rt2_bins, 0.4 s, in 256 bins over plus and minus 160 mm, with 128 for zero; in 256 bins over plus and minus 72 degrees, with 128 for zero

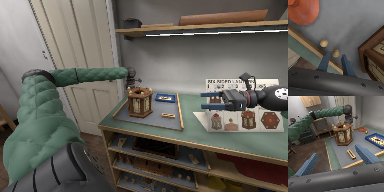R 583 148 217, -30 92 -26, 95 31 0, 110. L 574 669 53, 0 0 -100, -47 -88 0, 33. Base. Camera 124 69 419, 64 64 -43, 71 -71 0

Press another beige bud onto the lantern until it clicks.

0 128 128 128 128 128 128 1 128 128 113 128 128 128 178 128 128 128
